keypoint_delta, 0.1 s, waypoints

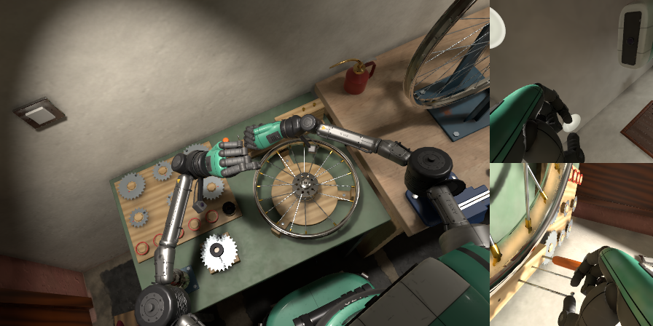R -100 1043 558, -60 50 62, -72 -1 -69, 6, tips 18 32 106, 18 62 108, 6 44 74, -10 40 66, -21 39 59. L -44 712 302, 100 -5 3, 3 93 38, 6, tips 18 -32 106, 18 -62 108, 7 -43 74, -10 -40 66, -21 -39 60. Base. Camera 1181, -10 91 39, 99 11 0

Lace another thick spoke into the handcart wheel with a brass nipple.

R497504506500499503494499496t500501500i500501500m500500500r500500499l500500500 L499501499501495499501504503t500500500i501500500m500500500r500500499l500500499 B500500500
